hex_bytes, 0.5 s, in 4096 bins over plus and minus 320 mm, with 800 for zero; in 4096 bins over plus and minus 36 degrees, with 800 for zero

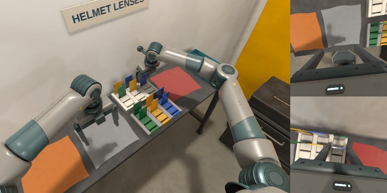R -3 743 788, -21 94 26, 77 0 64, 65. L -170 641 356, 0 100 0, 77 0 64, 128. Base. Camera 829, 1 76 65, 100 -1 0

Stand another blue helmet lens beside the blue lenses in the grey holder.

7FD7FD7FC8008008008EF800800800800800800000800800800
